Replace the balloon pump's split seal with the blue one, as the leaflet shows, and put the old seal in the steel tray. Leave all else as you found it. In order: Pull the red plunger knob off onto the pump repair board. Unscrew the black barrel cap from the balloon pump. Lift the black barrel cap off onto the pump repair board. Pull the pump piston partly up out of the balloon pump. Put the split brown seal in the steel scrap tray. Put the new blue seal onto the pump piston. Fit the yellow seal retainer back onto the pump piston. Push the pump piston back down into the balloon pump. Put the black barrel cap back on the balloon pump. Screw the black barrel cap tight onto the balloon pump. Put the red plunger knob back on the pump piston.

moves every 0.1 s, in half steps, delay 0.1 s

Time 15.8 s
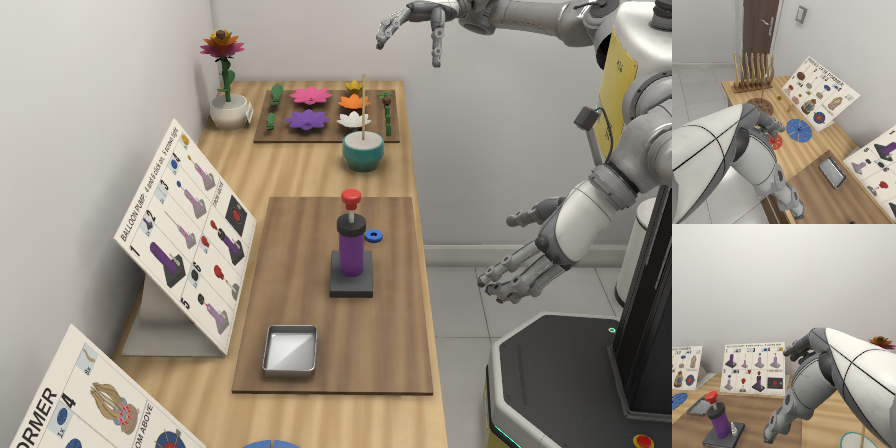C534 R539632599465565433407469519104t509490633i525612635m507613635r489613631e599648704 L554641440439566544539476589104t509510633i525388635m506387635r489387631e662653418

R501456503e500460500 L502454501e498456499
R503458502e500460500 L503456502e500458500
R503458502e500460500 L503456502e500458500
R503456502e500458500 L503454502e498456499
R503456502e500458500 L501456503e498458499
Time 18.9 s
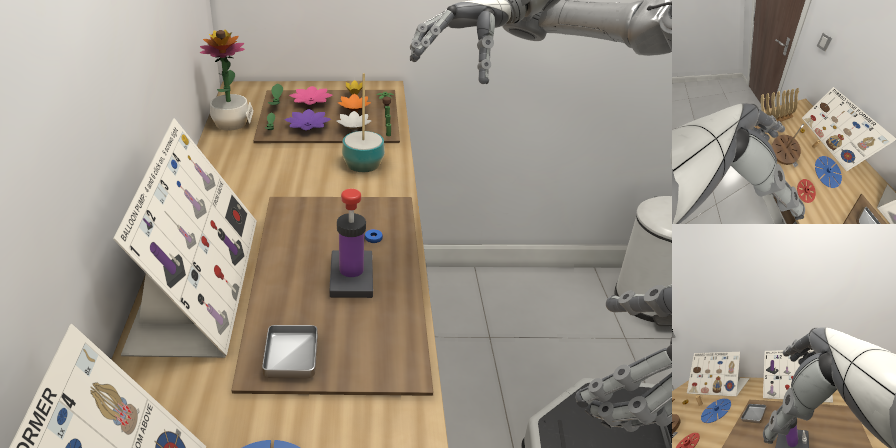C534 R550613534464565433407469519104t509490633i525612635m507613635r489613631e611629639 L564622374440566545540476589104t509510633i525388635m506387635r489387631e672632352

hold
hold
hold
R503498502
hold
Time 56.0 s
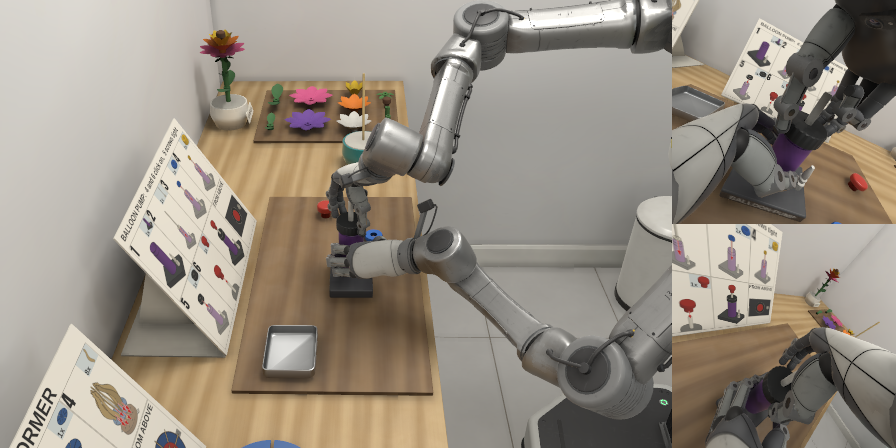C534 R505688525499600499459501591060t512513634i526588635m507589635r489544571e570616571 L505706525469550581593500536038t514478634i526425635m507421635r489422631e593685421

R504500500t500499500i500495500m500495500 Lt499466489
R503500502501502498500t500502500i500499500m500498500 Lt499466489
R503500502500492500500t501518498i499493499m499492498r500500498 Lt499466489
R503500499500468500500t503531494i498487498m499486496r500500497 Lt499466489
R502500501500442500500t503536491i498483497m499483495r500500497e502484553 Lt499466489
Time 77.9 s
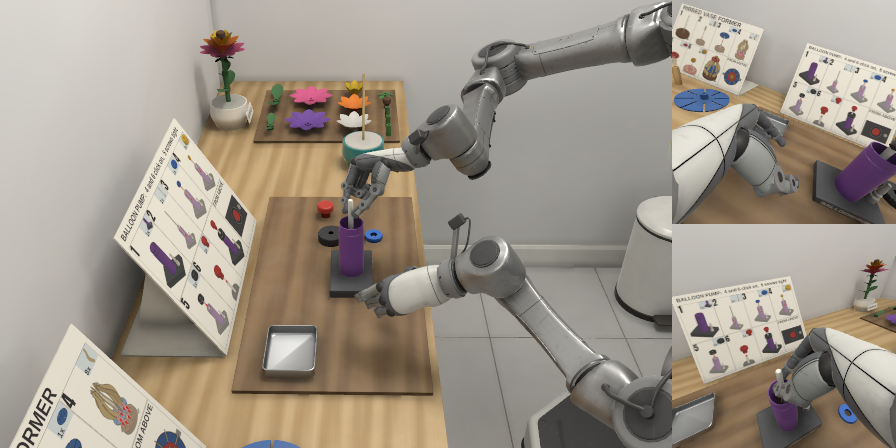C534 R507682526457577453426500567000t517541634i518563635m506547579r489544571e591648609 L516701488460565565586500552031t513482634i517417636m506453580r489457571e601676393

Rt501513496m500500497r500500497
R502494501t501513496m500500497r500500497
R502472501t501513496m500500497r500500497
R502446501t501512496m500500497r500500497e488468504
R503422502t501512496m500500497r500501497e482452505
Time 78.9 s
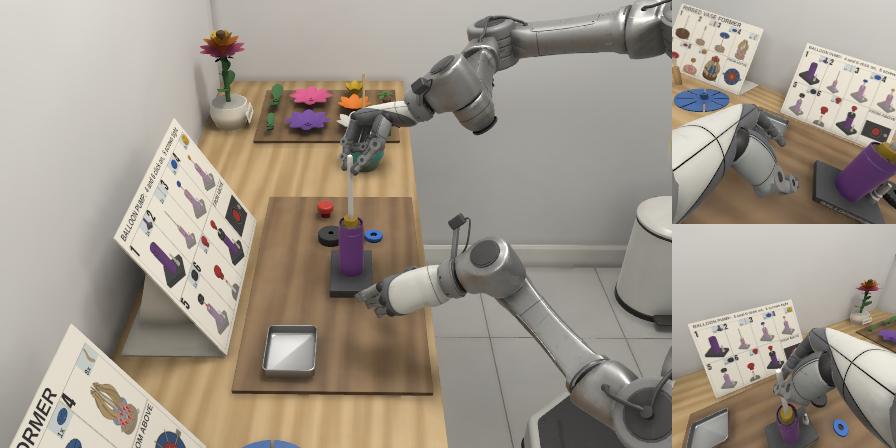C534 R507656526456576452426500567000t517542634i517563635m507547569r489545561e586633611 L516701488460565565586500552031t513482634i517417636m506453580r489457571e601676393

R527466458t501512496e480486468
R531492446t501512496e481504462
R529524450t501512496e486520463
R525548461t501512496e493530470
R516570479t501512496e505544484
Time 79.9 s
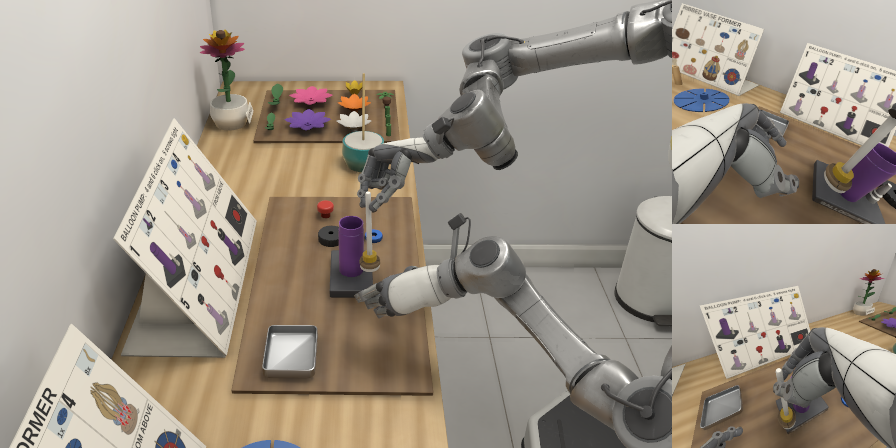C534 R514671512457577453426500567000t517542633i517563635m507548568r489547560e584643601 L516701488460565565586500552031t513482634i517417636m506453580r489457571e601676393

R502522501t501512496
Rt501512496
Rt501512496
Rt501512496
Rt501512496
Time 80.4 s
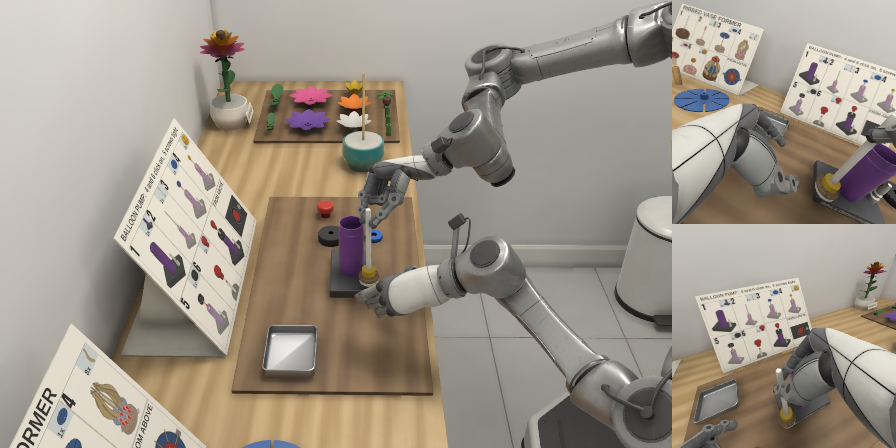C534 R514678512457577453426500567000t517542634i517563635m507548568r489547560e586647601 L516701488460565565586500552031t513482634i517417636m506453580r489457571e601676393

Rt501512496
R503504502t501512496
R503514502t501512496
R503520502t501512496
R501520503t501512496
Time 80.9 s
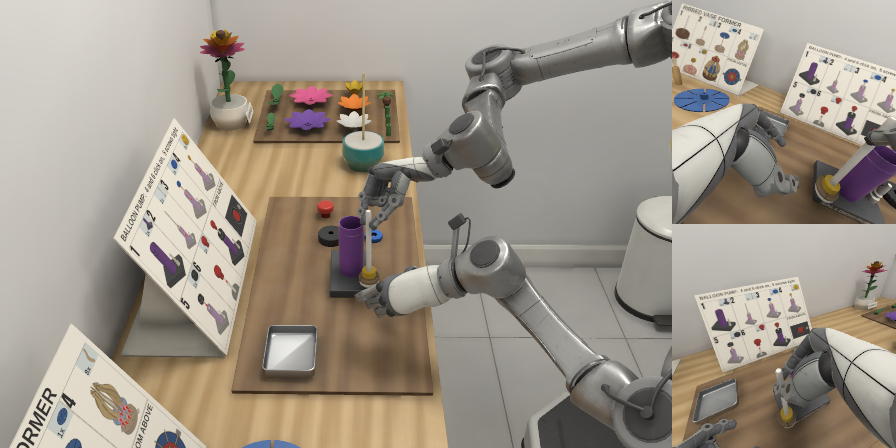C534 R514680512457577453426500567000t517542634i517563635m507548568r489547560e586648601 L516701488460565565586500552031t513482634i517417636m506453580r489457571e601676393

R502514501t501506498i501494498e502502501
Rt500499500i500499500
Ri500501500
hold
Rt500500499i500501500
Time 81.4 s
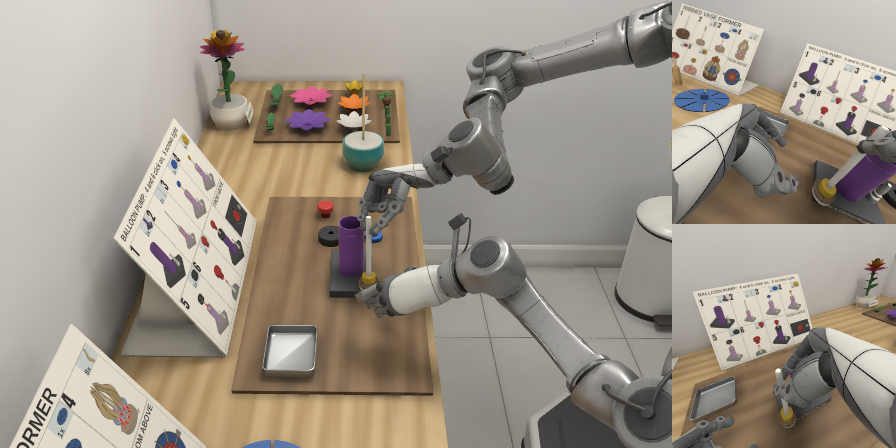C534 R514683512457576452426500567000t517540634i517563635m507548568r489547560e587649601 L516701488460565565586500552031t513482634i517417636m506453580r489457571e601676393

Rt500499500i500501500
Rt499495500i499505500m500500501
Rt498489500i499510500m500500502r500498505
Rt498489500m500499508
Ri500505500m500499505r500499506
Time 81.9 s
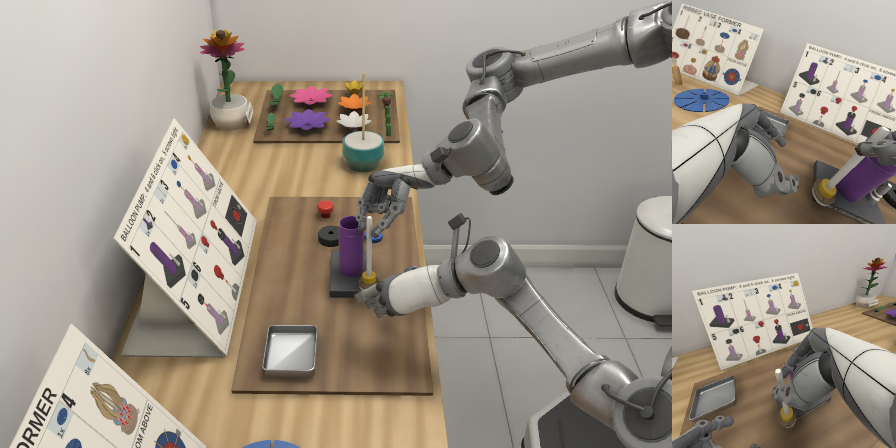C534 R514683512457577452426500567007t516535634i517569635m507548568r489546561e587649601 L516701488460565565586500552031t513482634i517417636m506453580r489457571e601676393

Rm500499508r500499506
Rm500500506r500499505
R506488506r500499504
R511472512r500499502
R519454519m500500501
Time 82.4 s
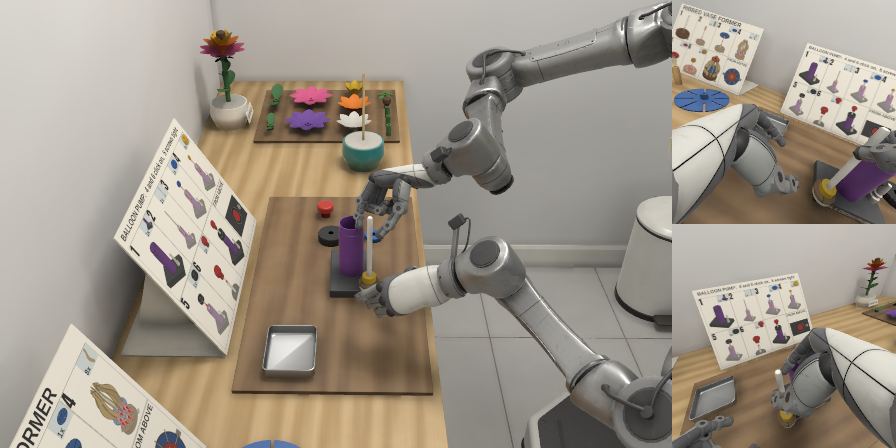C534 R515682512457577453426500567017t515528634i517574635m507547579r489544570e587649601 L516701488460565565586500552031t513482634i517417636m506453580r489457571e601676393

R523442524m500500501e500470526
R523444524e498468525
R517456518
R510474511
R504488505
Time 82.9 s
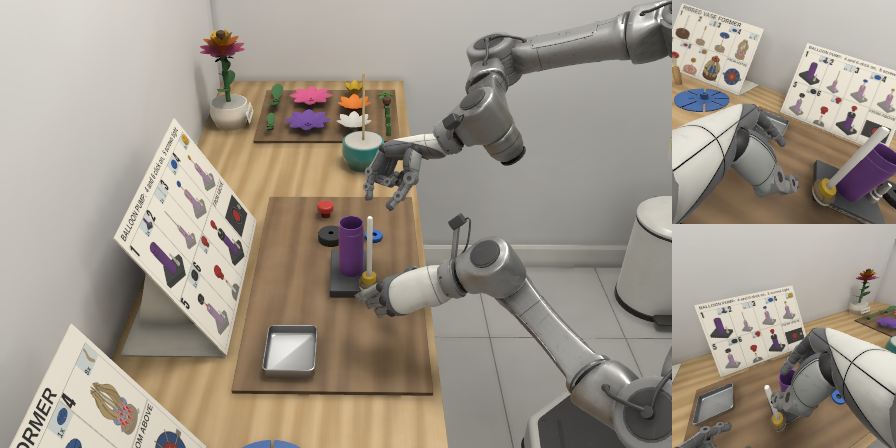C534 R519670517456576452426500567017t515528634i517574635m507547580r489543571e587643607 L516701488460565565586500552031t513482634i517417636m506453580r489457571e601676393

hold
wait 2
Rt501506501i500509501m499500506r500500502
Rt505530497i500536497m498512535r500499517
Rt510555485i507565482m496558555r496527551
Rt513565472i510567471m497606531r493582551
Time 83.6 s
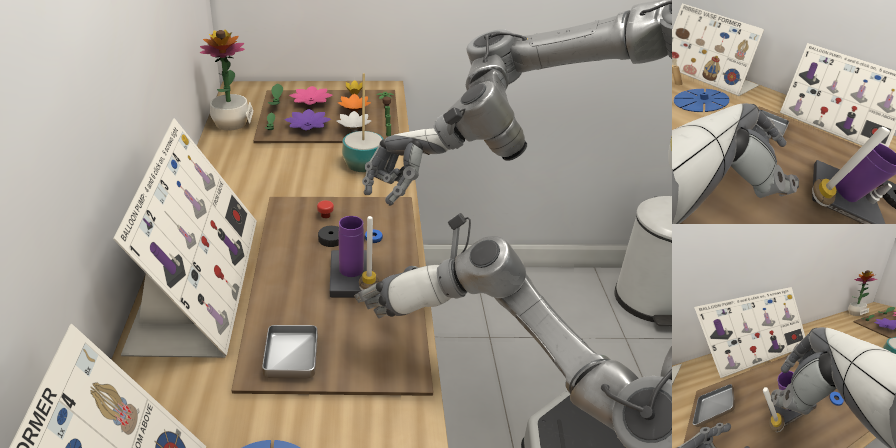C534 R520668518457577453426500567015t516535634i517586636m506547590r490542575e587642608 L516701488460565565586500552031t513482634i517417636m506453580r489457571e601676393

Rt511552468i509541477m500606495r492606521
Rt506526481i506515488r495589483
Rt502510491i504507493m502519487
Rt501503497m500505494
R503496499500498500500 L503500502
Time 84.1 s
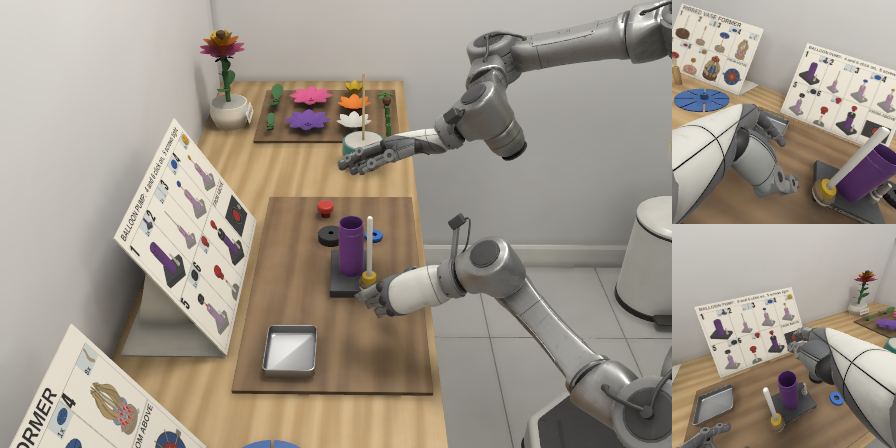C534 R520668518457577453426500567039t530602604i528651609m505664613r481653609e587642608 L516701488460565565586500552031t513482634i517417636m506453580r489457571e601676393

R501482498503492502500 L508508514500494500500
R499472494507480507500t500501499 L513518527498488499500
R493488489517458518500t500501499e507470530 L517524537497484498500
R490512482525436528500e517474541 L517528541497482498500
R488528478529424533500e521482542 L518530542497482498500
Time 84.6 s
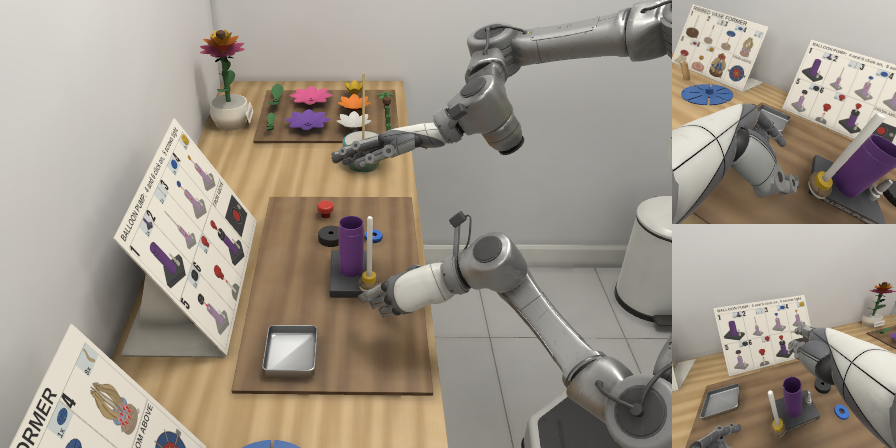C534 R519665516460578451416490553040t530604602i529655605m504665610r481656605e587638611 L518705493456566562581500558031t513482634i517417636m506453580r489457571e602682400

R488532478529422533500e520486536 L518528542497484498500
R489534476529422533500e513488525 L515524536497484498500
R490534475529424533500e504490509 L513518527498488499500
R489536476529424533500e495492497 L509510515500494500500
R490536475529424533500e486494482 L504502505500498500500
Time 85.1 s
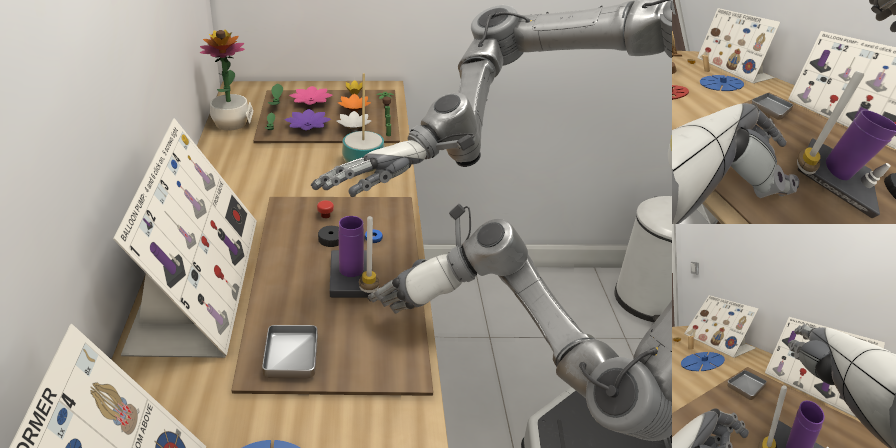C534 R515674509472583451411458480039t530605601i529655605m504665610r481656605e590632618 L522712502449568553572500569031t513482634i517417636m506453580r489457571e603690415

R490538475529428530500
R492544479525434525500
R495550482519450519500
R497556489511468512500
R500554496506484506500
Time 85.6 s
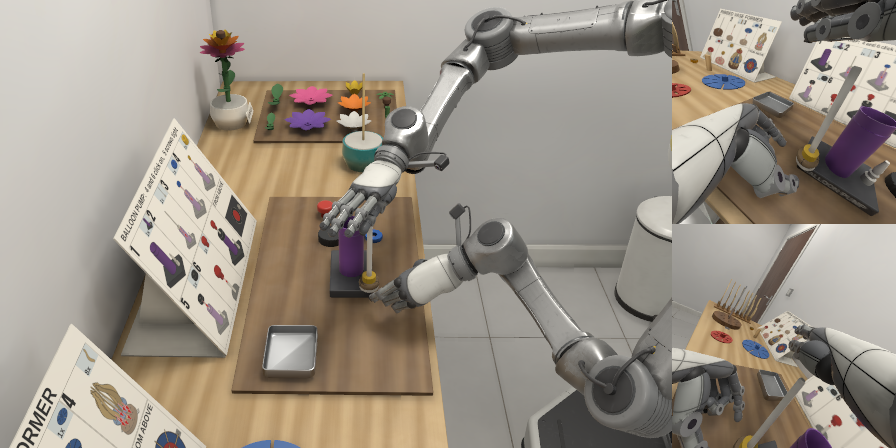C534 R512686503479588458454453425039t530605601i529655605m504665610r481656605e585633610 L522713503449568552571500570031t513482634i517417636m506453580r489457571e603691416

R503548499
R503538499
R502530501
R502526501
R502534501
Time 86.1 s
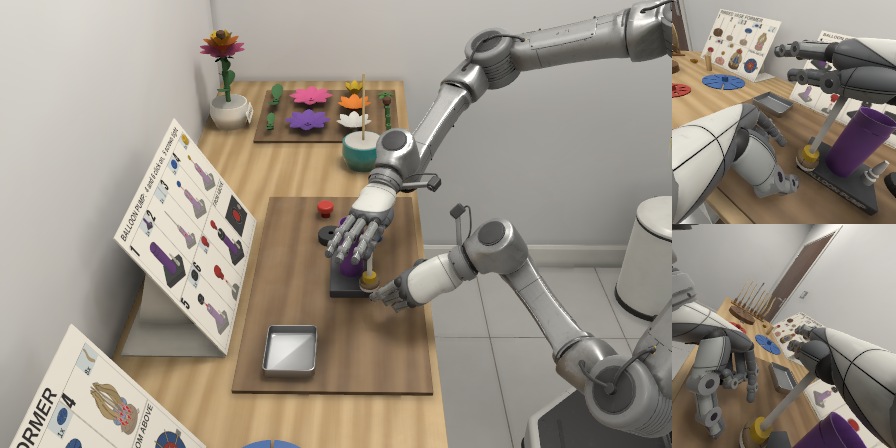C534 R512697503480589459461454420039t530605601i529655605m504665610r481656605e586641606 L522712503449568552571500570031t513482634i517417636m506453580r489457571e603691416

R502534501
hold
hold
R504532500493500500500
Rt500499501
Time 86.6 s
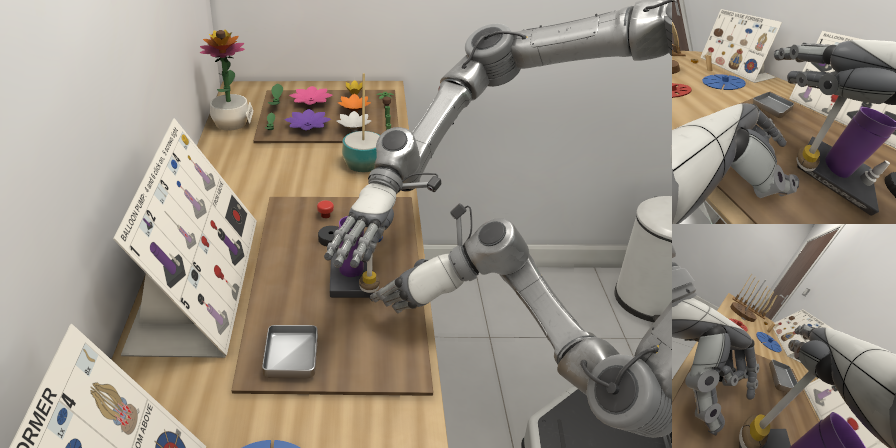C534 R512697503479590461461456419039t530605601i529655605m504665610r481656605e585639605 L522712503449568552571500570031t513482634i517417636m506453580r489457571e603690416

hold
Rt500499500 L497500501
Rt500500499 L494502501
hold
Rt500499502
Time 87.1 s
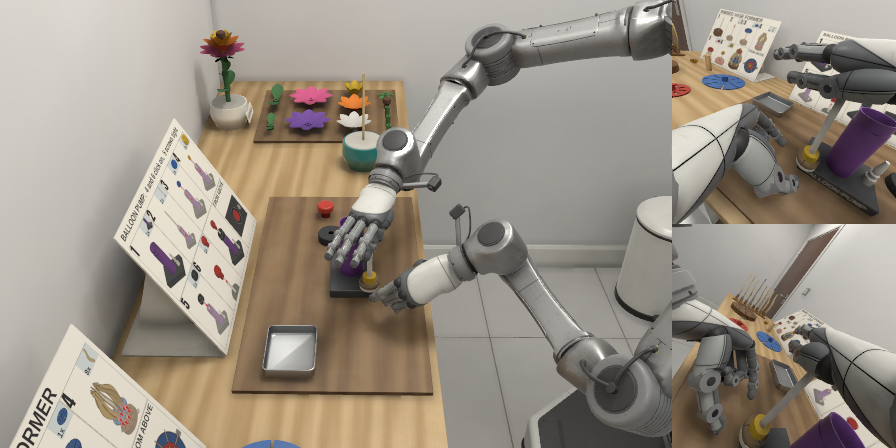C534 R512697503479590462461456419039t530604600i529655605m504665610r481656605e585639605 L522713503449568552571500570031t513482634i517417636m506453580r489457571e603691417

Rt500501500
Rt500499501
Rt500501499
L495502504i500501500
L487508513t500495499i500506499m501500499r500500499
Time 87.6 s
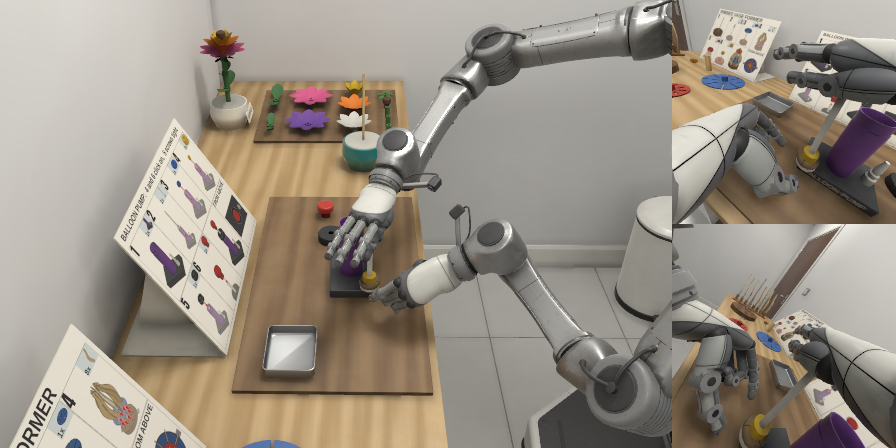C534 R512697503479590462461456419040t530604602i529655605m504665610r481656605e585639605 L522713503449568552571500570031t513482634i517417636m506453580r489457571e602691417

L479510522t500499500i499502500m501500500r500500499
L477512526t500498500i500503500
Rt500499501 L479510522t500501500i500498500r500500501e481496523
L480504520i500499500r500500501
L484500514
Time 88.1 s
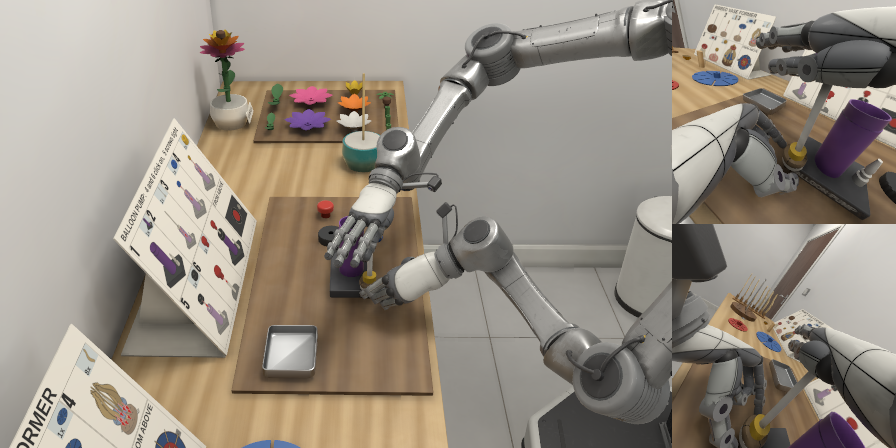C534 R512697503479590462461456419040t530604602i529655605m504665610r481656605e585639605 L516715509448568552571500570028t514480634i517420635m507453580r489457571e599690422

Rt500500499 L494500506
Rt500501499
L500500500t500499501i500502500
Rt500501499 Lt501496501i500506500
Rt500501499 Lt501492501i500509500
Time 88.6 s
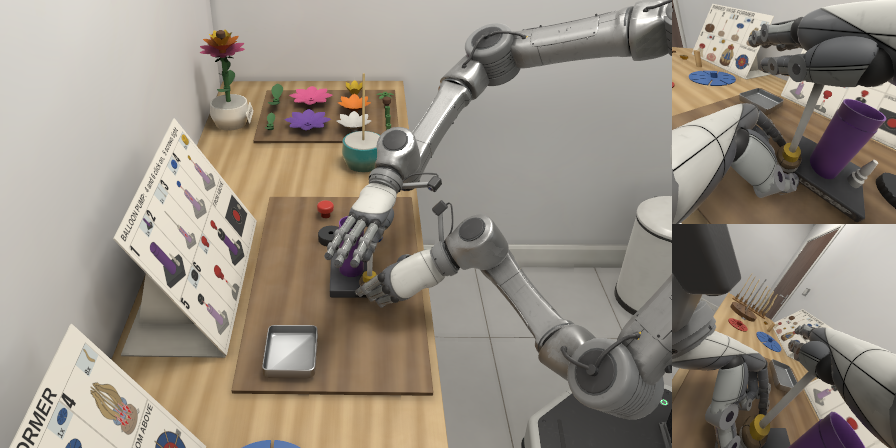C534 R512697503479590461461456419040t530604601i529655605m504665610r481656605e585639605 L515715510449568552571500570028t514480634i516419636m507453580r489457571e598690424

Lt502490500i500511500
Lt502489500i500506500
Rt500499501 Lt500493498i501507498r500500499
Lt501480494i503520493m500500497r500500497
Lt503468488i505532487
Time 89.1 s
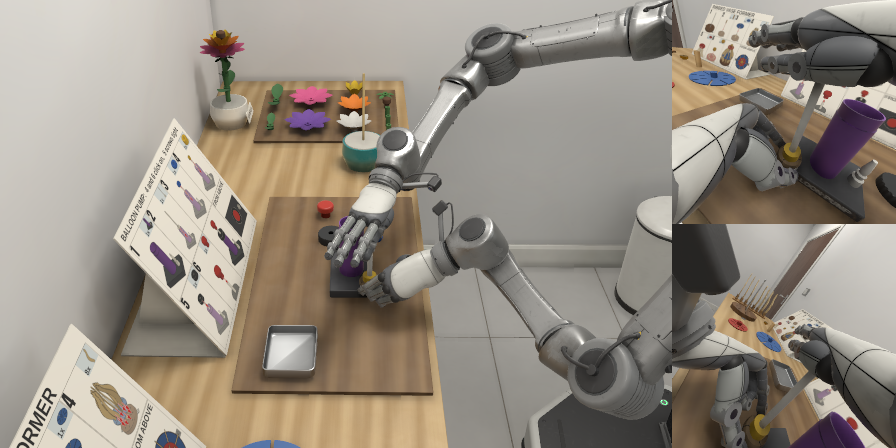C534 R512697503479590461461456419039t530605601i529655605m504665610r481656605e585639605 L515715510449568552571500570018t514474635i516426636m507453580r489457571e598690424

Lt504465487i506534486m500500496r500500497
L500492500t504464487i507534486m500500497r500500497
L500482500t503465487m500500497r500500497
L499474502t503465487m500500497r500500497
L499470502t503464486i506534486m500500497r500499497
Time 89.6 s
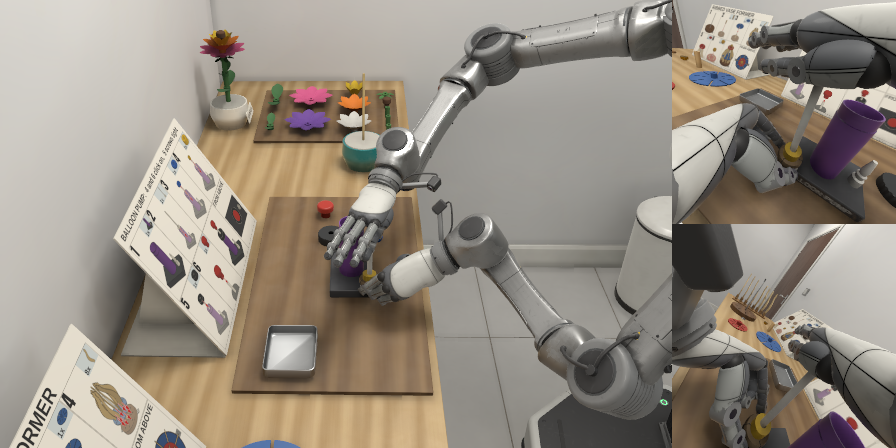C534 R512697503479590461461456419040t530604601i529655605m504665610r481656605e585639605 L515714510449568552571500570013t515471634i516430634m507452575r489456566e598690424

Rt500500499 L500478500t502476490i504522490m499500497r500499497
L497476501t501479491i504520491m500500497r500499497
L497480505t501482493i503516493m500500497r500499497
Rt500499501 Lt501485495i502513495m500500497e489492503
Rt499498503 Lt500489496i502509496m500499498r500499499
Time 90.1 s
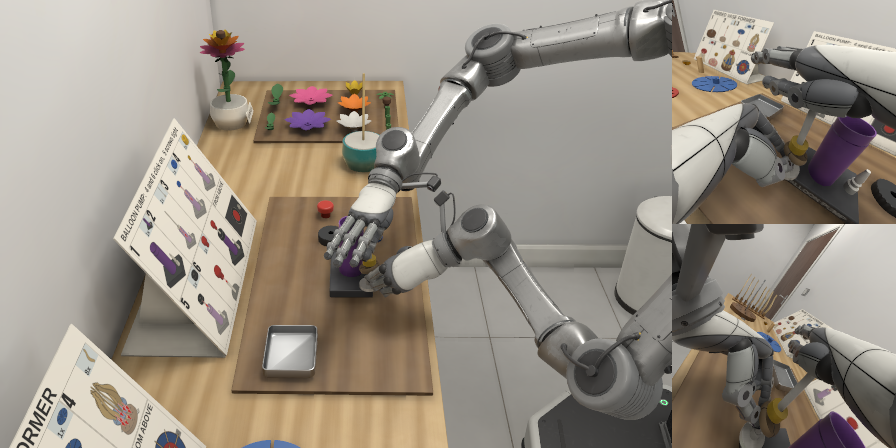C534 R512697503479590461461456419040t530604600i529655605m504665610r481656605e585639605 L516710509449568552571500570000t518455630i519446631m507452570r489455561e597690424

Lt499494498i501505498m500499498r500499499
Lt499496499i500502500
Rt501502498 Lt498502501i499495503m499500500
Lt496514504i498480505m500500502r500500502
Lt493537505i496459505m500501508r500502505
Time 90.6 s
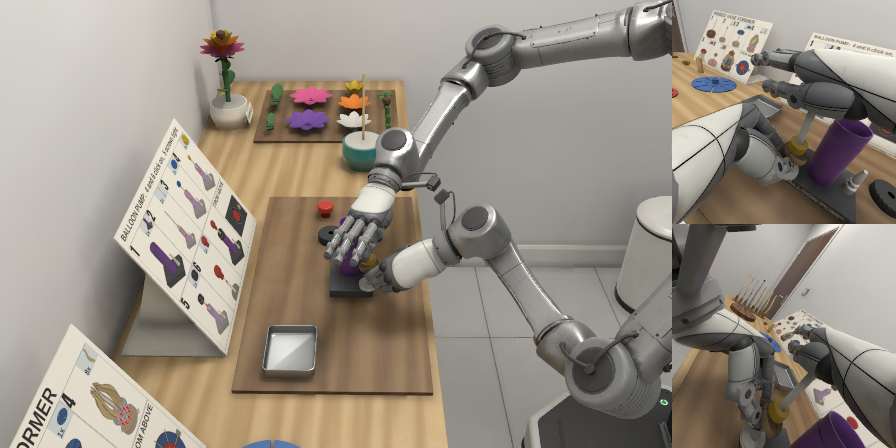C534 R512697503480590461461456419041t530603602i529655605m504665610r481656605e585639605 L516709509449568552571500570000t517457632i518442634m507451568r489454560e596689423

Lt493542502i498456501m500501510r500503507
Lt494536498m500501505r500503508
Lt497520497i501481496m500500506r500501506
Lt498512498r500500504
hold
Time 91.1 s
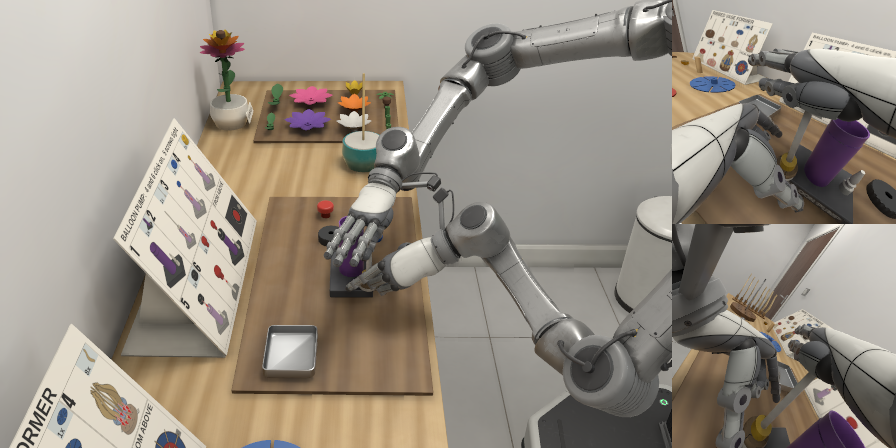C534 R512697503479590461461456419039t530605601i529655605m504665610r481656605e585639605 L515709510449568552571500570067t509506634i516392635m507453578r489457570e596689424

hold
hold
Lt500501500
R505522496 Lt501495500i500507501
R505506496 Lt501491501i500511501
R504484498 Lt502489501i500513501
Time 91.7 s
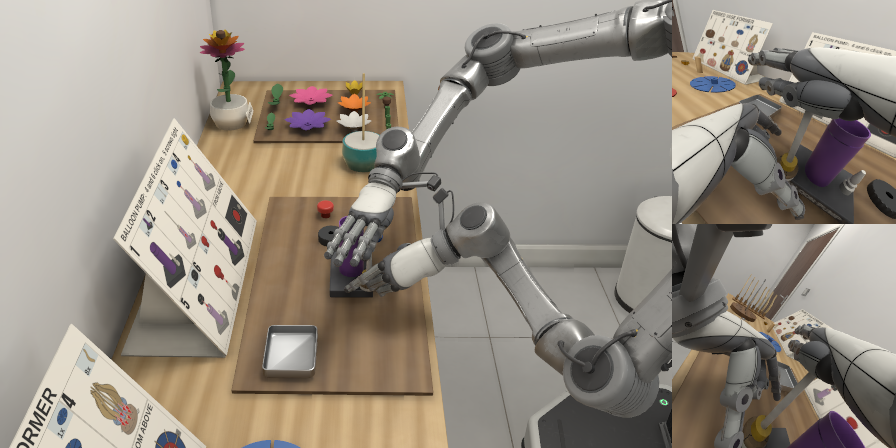C534 R512697503480590461461456419039t530605601i529655605m504665610r481656605e585639606 L515709510449568552571500570070t509509633i516392635m507453581r489457571e596689424

R504456498 Li500511499
R504442498 Li500511496
R506450499 Li500511492
R505470510 L503500499495504497500t498512497i500510490
R503484537 L497504501488510493500t499500500i500503500m500500499
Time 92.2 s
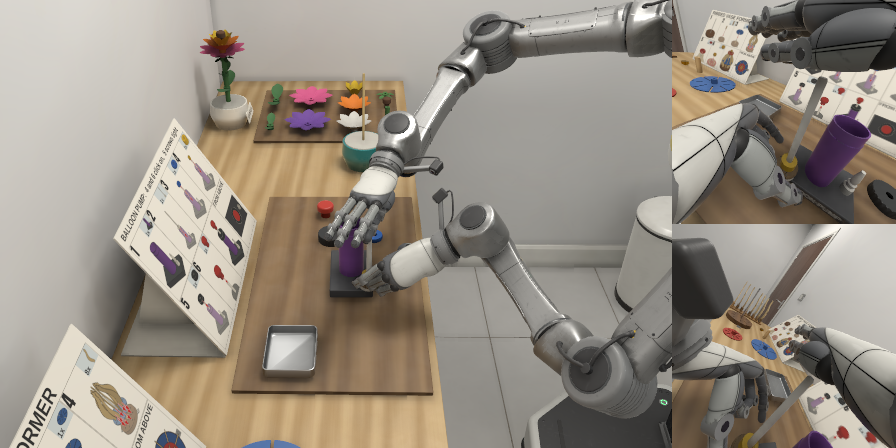C534 R512687503479589459461454421039t530605601i529655605m504665610r481656605e584633608 L515709510449568552572500570049t511498634i516413630m507453581r489457571e596689424

R505490571 L496506502484514488500t500484501i501510500m500500497r500499498
R507486606498502499500 L497506505481518486500t501495500i501502497m499500500r500500501
R504482625494510494500 L497506505479518484500t500498499i500501495r500500501
R496482634490522486500 L498506503478518486500t500501499i500497496
R482480633484536476500 L496506502481518486500t501494497
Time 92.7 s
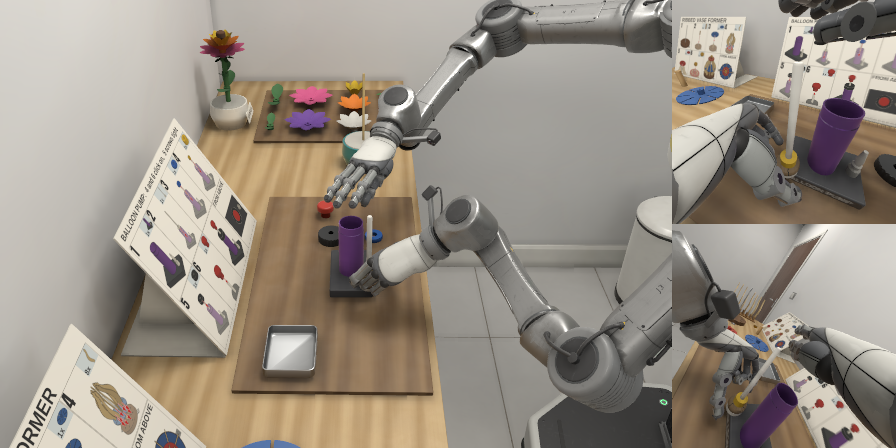C534 R513683528479588457455452424039t530605601i529655605m504665610r481656605e594630623 L514712511465582546581502558045t511496634i517418625m506453580r489457572e590684423

R470478630476554466500 L496506502481518486500t502491493e463468503
R464480629472566461500 L496506502481516486500t502491492
R462480625470572457500 L496506502482516487500t502494493
R459478625468574456500 L497504501488512490500t501496495
R460478624470574457500 Lt501497496
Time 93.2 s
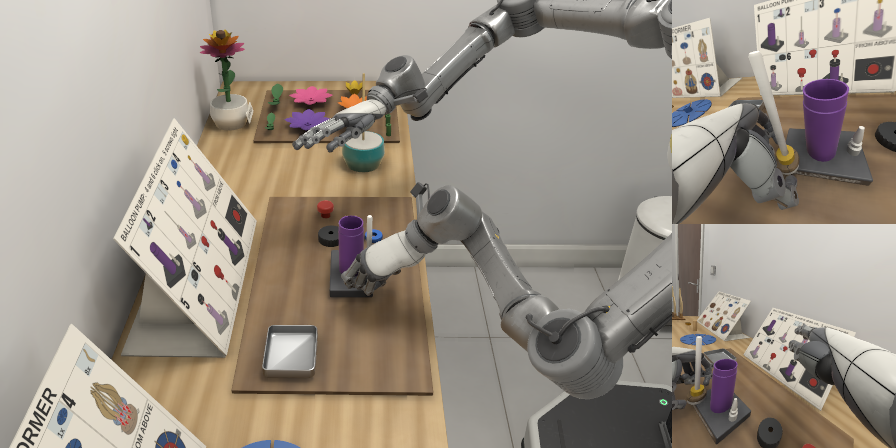C534 R504677564482582446410463475039t530605601i529655605m504665610r481656605e608624638 L513714511482592535589500545033t514484625i517418624m506453580r489457572e582677424

R461478618472572461500 Lt501497498i500501500
R464478605476566463500 L502498497500500500500t500492502i501509498m501500498r500500498
R473482584480552471500 Lt500500501i499500500m501500500r500500499
R482486559487536480500 Lt500500499i499498500
R489492533494522487500e481464486 Li499495501r500500501
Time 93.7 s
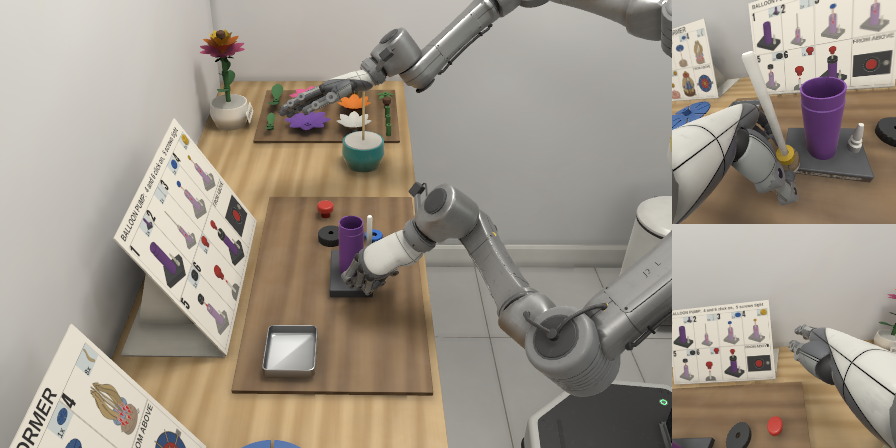C534 R495672592474574438406496534039t530605601i529655605m504665610r481656605e611608642 L513714511484593533590500544026t515479624i517422623m507453580r489457570e581676424

Re484480488
hold
R504500498
hold
hold
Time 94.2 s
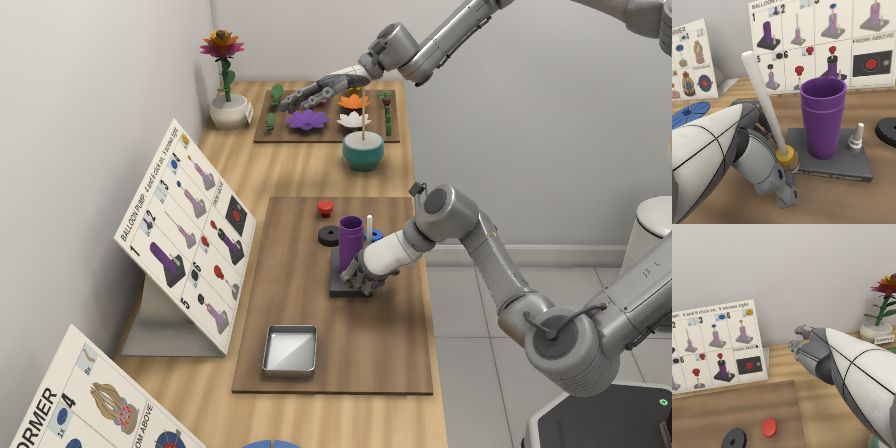C534 R494672595473574439409501541039t530605601i529655605m504665610r481656605e610604641 L513714511484593533590500544029t515481622i516418624m507453580r489457571e581676424

hold
R503498492 L505498496
R503498492
R502498494
hold
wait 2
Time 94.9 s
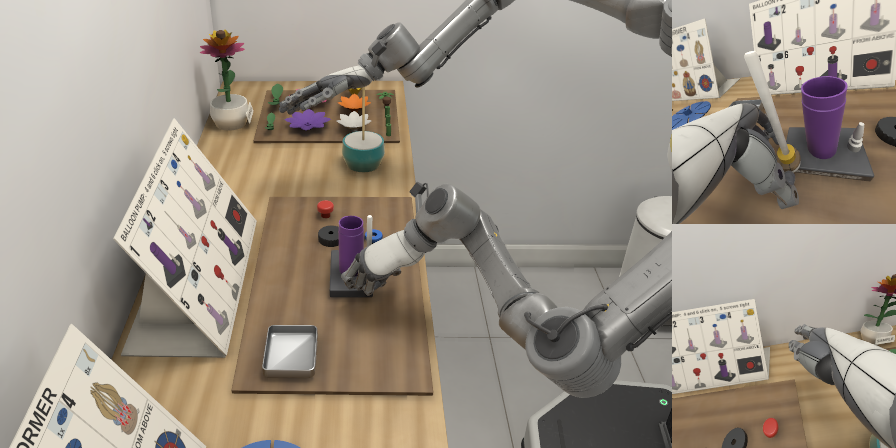C534 R494672594473575439409500540039t530605601i529655605m504665610r481656605e610604641 L514714511484593533590500544029t515481622i516418624m507453580r489457571e581676424

Rt498494507i498497504m500496505
Rt492467526i493485515m499469521r501483514
Rt485430536i490473522m500412518r503435524
Rt482406527i490464523m502390477r507396495
Rt486419510m503417453r507408452
Rt492450498i497483508r506451444
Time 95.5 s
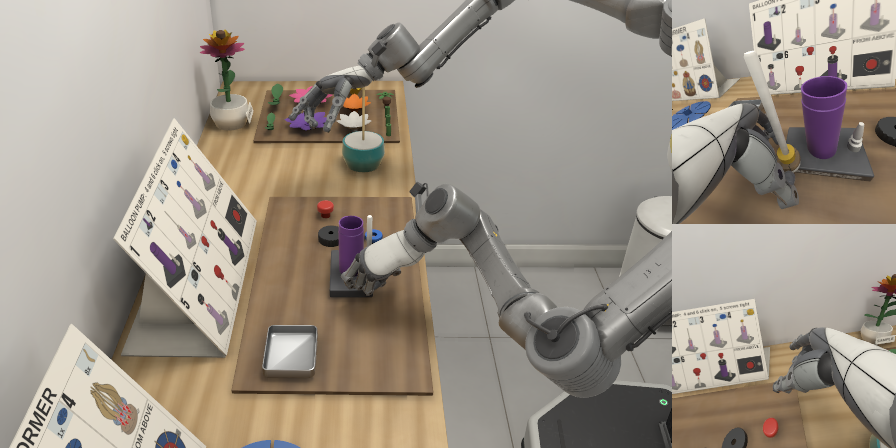C534 R494672594473575439409500540048t515528638i518623629m505561615r485569620e610604641 L514714511484593533590500544029t515481622i516418624m507453580r489457571e581676424

Rt496474495
Rm500499493
Rm500500495r500500497
hold
L500502500
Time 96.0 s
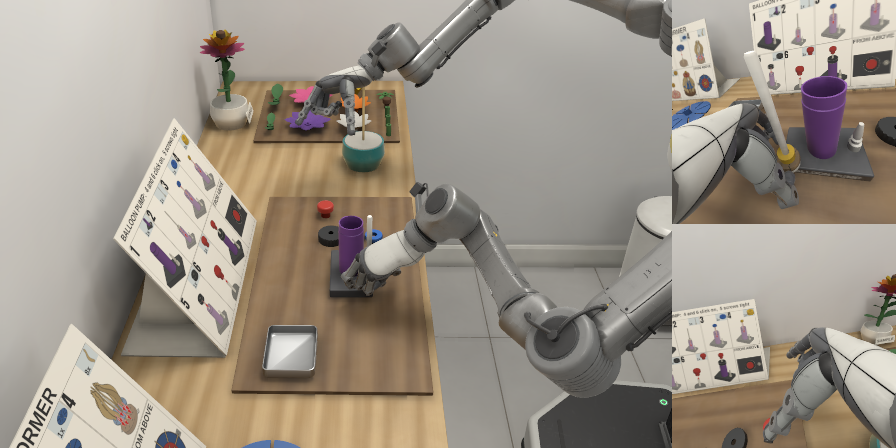C534 R494672594473575439409500540073t509490633i517612634m506547582r489543572e610604641 L514714511484593533590500544029t515481622i516418624m507453580r489457571e581676424

Rm500500499 L500504504t500499500i500501500
L500502504t501495500i501505500
hold
Lt501496500i501505500
Lt501496500i501505500
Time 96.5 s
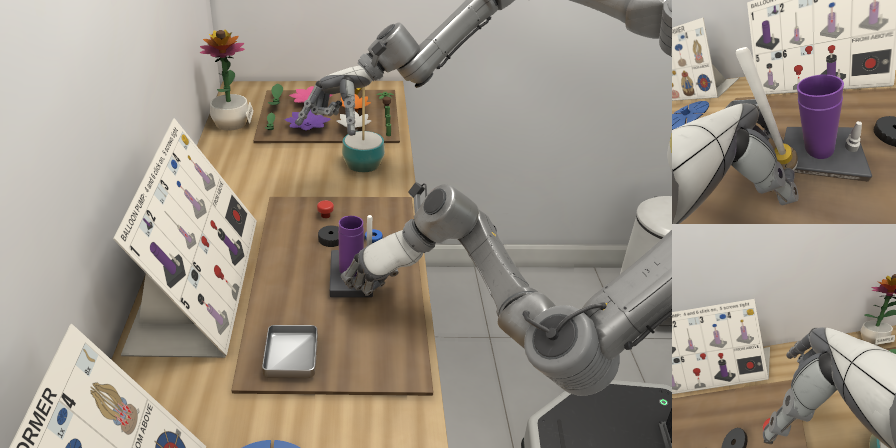C534 R494672594473575439409500540074t509490633i517612634m507547580r489543571e610604641 L513715512484593533590500544023t515477622i517423624m507453580r489457571e581676425

Li500505500
Lt500500499i500501500
Lt500496499i500505498m500500498r500500499
Lt500491498i501509497m500500496r500500497
Lt501488498i502511496
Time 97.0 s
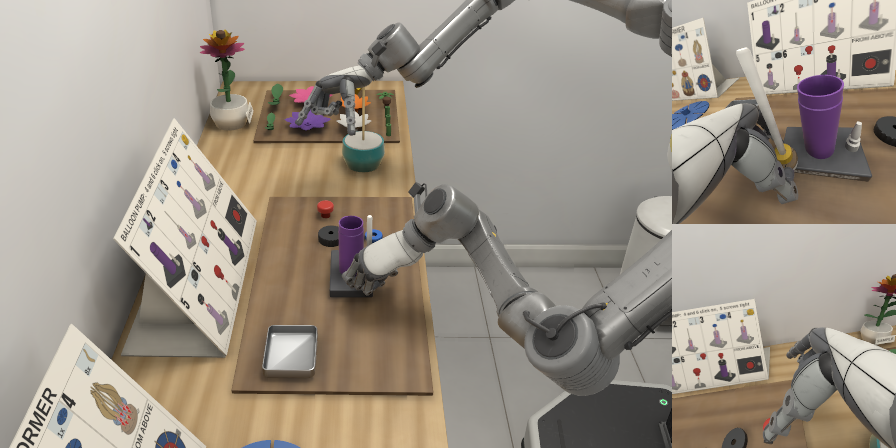C534 R494672594473575439409500540074t509490633i517612634m507547580r489543571e610604641 L513715512484593533590500544020t515475622i517426623m507453579r489457571e581676425

Lt501489497m500500497r500500497
L497496501t501488497i502512496m500500497r500500497
L492492502t501488497m500500497r500500497
L494482501t501488498m500500497r500500497
L498470499t501488498m500500497r500499497
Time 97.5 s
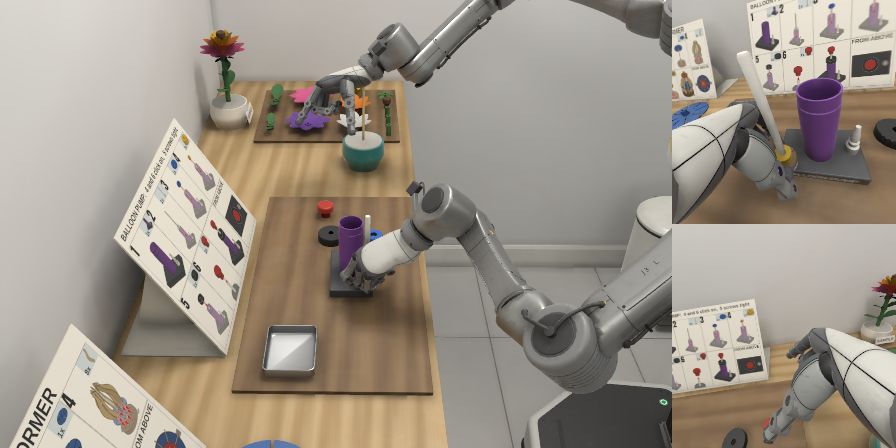C534 R494672594473575439409500540074t509490633i517612634m507547580r489543571e610604641 L512714512484593533590500544018t516474622i518427623m507453574r489457566e581676425

L501462498t501488497m500500497r500499497
L501460498t501488497m500500497r500499497e486482500
L501448498t501488497m500500497e481476500
L501430498t501488497m500499497r500499498e477474502
L501418498t501488497e473470505
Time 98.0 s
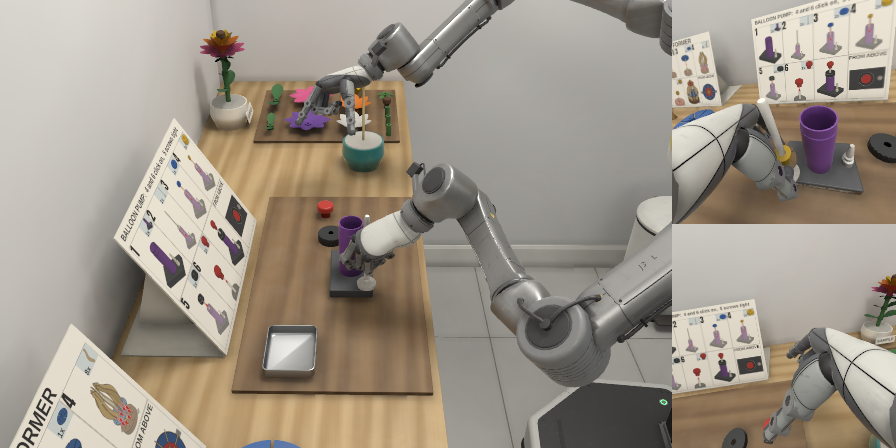C534 R494672594473575439409500540074t509490633i517612634m507547580r489543571e610604641 L512702512484593534590500544018t516474622i518427623m507452569r489455562e577672425

L501414498t501488497r500499499e472466506
L503412499t501488497r500499499e470464510
L503410499t501488497e470464510
L500412496t501488497e472462511
L495414492t501488497e474460507
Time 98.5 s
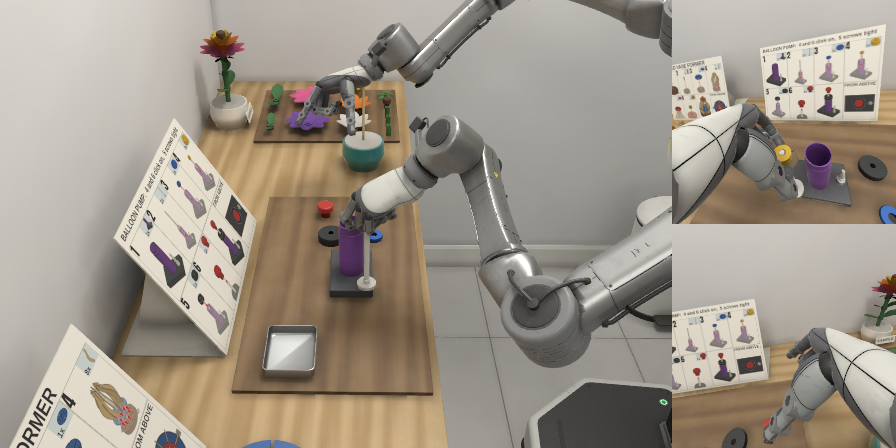C534 R494672594473575439409500540074t509490633i517612634m507547580r489543571e610604641 L512679512483593534590500544018t516474622i518427623m507451568r489454560e570663426

L478440472t501488497e483466489
L459474448t501488497e494476468
L449508435500492500500t501488497e506492464
L447534431500482500500t501488497e510504473
L451552436500474500500t501488497
